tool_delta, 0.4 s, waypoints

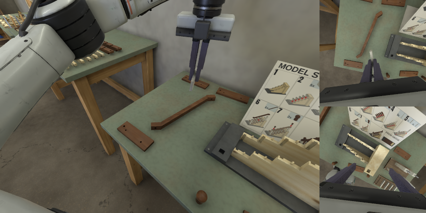R 500 174 117, 0 100 0, 94 0 -35, 128. L 109 235 394, 0 100 0, 94 0 -34, 7. Base. Head 20 43. Camera 1235, 0 68 73, 100 0 0

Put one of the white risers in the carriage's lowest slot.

R500500500500500500500 L500500500500500500493 B504500378
